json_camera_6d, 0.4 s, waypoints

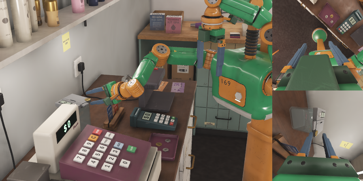R -181 29 1409, -78 17 61, -35 -92 -19, 35. L 240 -73 1146, 2 92 40, -52 -33 79, 80. Camera 728, -2 -92 -40
{"right": {"position": [-0.181, 0.029, 1.409], "rotation": [-0.526, 0.363, -0.769, -0.349, -0.917, -0.194], "gripper": 0.035}, "left": {"position": [0.240, -0.073, 1.146], "rotation": [-0.856, 0.226, -0.465, -0.517, -0.331, 0.790], "gripper": 0.080}}

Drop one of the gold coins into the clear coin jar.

{"right": {"position": [-0.187, 0.029, 1.415], "rotation": [-0.529, 0.356, -0.770, -0.343, -0.920, -0.189], "gripper": 0.000}, "left": {"position": [0.239, -0.073, 1.147], "rotation": [-0.856, 0.225, -0.466, -0.517, -0.331, 0.789], "gripper": 0.080}}
